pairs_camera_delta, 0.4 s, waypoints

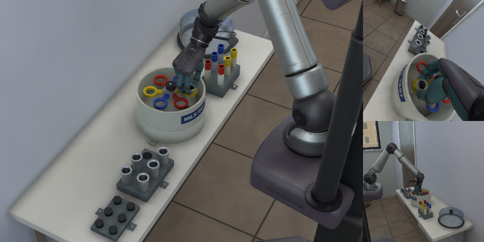R 29 -104 1843, -1 72 70, -62 54 -57, 27, tips 14 24 124, 24 65 125, 6 67 125, -10 43 56, -22 41 51. Base. Camera 1365, 0 -71 -71

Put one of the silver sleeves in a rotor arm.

position x=+0 y=-11 z=-12 rotation rx=+0.1 ry=+0.2 rz=-0.2 grip=+5 thumb thumb_x=+0 thumb_y=-4 thumb_z=+0 index index_x=+0 index_y=+3 index_z=+0 middle middle_x=+0 middle_y=+3 middle_z=+0 ring ring_x=+0 ring_y=+0 ring_z=+0 little little_x=+0 little_y=+0 little_z=+0
